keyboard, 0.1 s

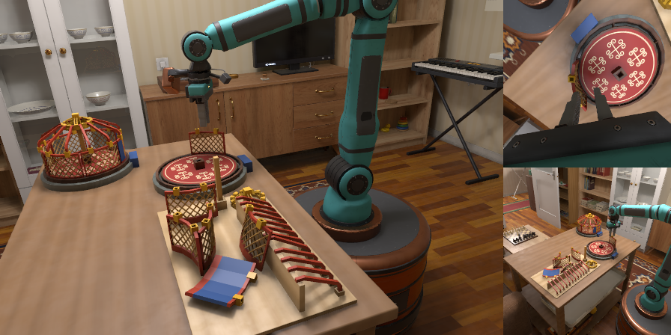R -165 336 1134, 0 100 0, -12 0 -99, 26. Base. Camera 489, -2 40 91, 100 6 0

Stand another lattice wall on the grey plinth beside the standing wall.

> s29 q2
